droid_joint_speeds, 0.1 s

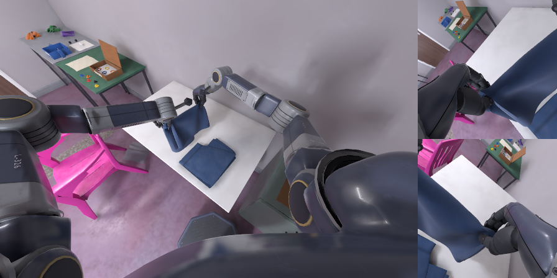R joints 24 71 -74 50 76 -54 -18, 684 -127 1114, -1 0 -100, 80 61 -1, 2, tips 19 42 123, 20 60 126, 4 58 125, -13 53 121, -28 55 109. L joints 13 91 -112 80 55 -71 101, 582 59 1114, 0 0 -100, -94 -35 0, 1, tips 17 -44 122, 20 -61 126, 4 -60 125, -13 -54 122, -28 -56 109. Torso joints 800. Base. Head -15 56. Camera 105 -19 1649, 54 -14 -83, -26 -97 0

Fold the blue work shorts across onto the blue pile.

[-0.25, 0.08, 0.12, -0.46, 0.27, -0.03, -0.57, 1.00, 0.000, 0.000, 0.000, 0.000, 0.000, 0.000, 0.000, 0.000, 0.000, 0.000, 0.000, 0.000, 0.000, 0.000, 0.000, -0.09, -0.03, 0.03, -0.13, 0.07, -0.16, 0.15, 1.00, 0.000, 0.000, 0.000, 0.000, 0.000, 0.000, 0.000, 0.000, 0.000, 0.000, 0.000, 0.000, 0.000, 0.000, 0.000, -0.001, 0.000, 0.000, 0.00, 0.00, 0.00]
